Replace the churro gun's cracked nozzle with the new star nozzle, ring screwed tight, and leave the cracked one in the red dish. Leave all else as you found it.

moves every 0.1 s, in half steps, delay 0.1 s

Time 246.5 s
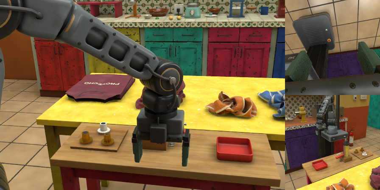C521 R510603406500600499598500480094e445512371

hold
B504500500
B515500500
B530500500
B544500500
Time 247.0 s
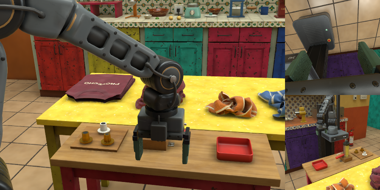C521 R511603408500600500598500480094e446512373

B553500500
B557500500
B558500500
B554500500
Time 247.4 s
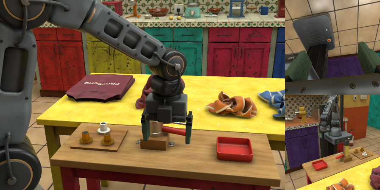C521 R516603433500600499598500480094e450512395

B547500500
B535500500
B521500500
hold
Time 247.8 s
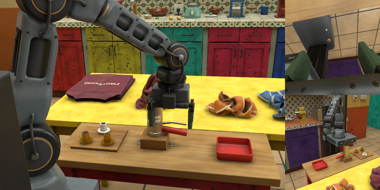C521 R520603451499600499598500480094e454512415

hold
hold
hold
hold
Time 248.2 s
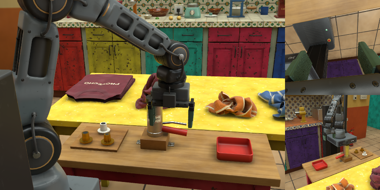C521 R520603452500600499598500480094e455512416

hold
R499494511500518500500
R496486520501540498500
R493476533503566499500
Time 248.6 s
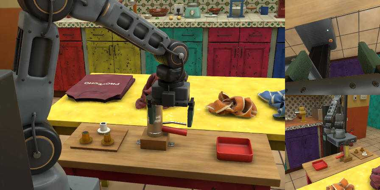C521 R519602453500600499596500470094e455512416

R491468541502584501497
R491466545502592501500
R490466547500594500496
R489468549499596502500
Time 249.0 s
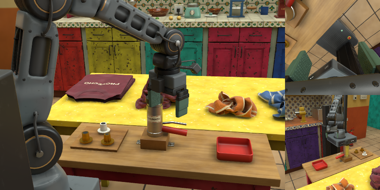C521 R518595462500600500560500420091e453512417

R491472550501596503500
R490474552502596501500
R488476555502596501497
R488482560502596501500
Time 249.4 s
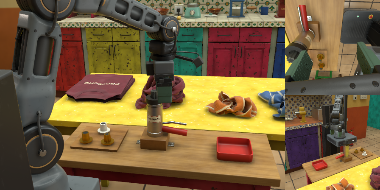C521 R515589473500600500492500400087e454512420

R488484564502598501500
R486490568500596500500
R485496569500596500500
R486502576502596501500
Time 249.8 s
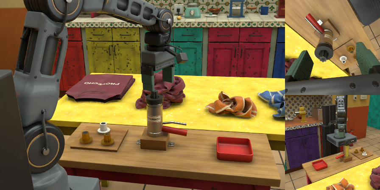C521 R513586487500600499428500430087e456514426

R486508576502590501497
R487512566502574501500
R489510549502552501500
R495504527502528501500
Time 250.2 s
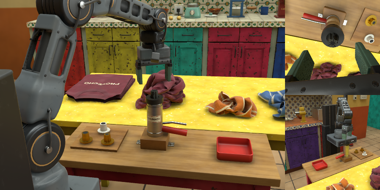C521 R510588502500600500401500483084e460518435

hold
R500500500
R501500498500500500500
hold
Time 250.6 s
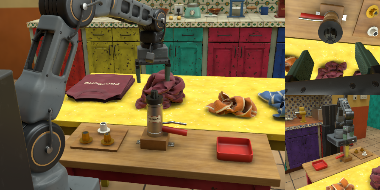C521 R509588504500600500400500491084e460519438

hold
R501518489500500500496
R503538479500500500492
R504552477
R502558483
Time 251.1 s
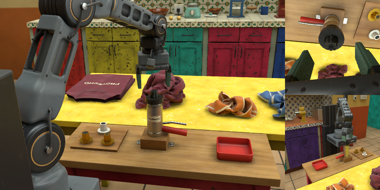C521 R510594501500600500400500491079e461519437

R500554491
R502540496
R501522498
hold
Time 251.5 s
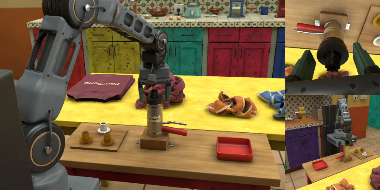C521 R510604500500600500400500491076e462520438

hold
R500498500500500500470
hold
hold
hold
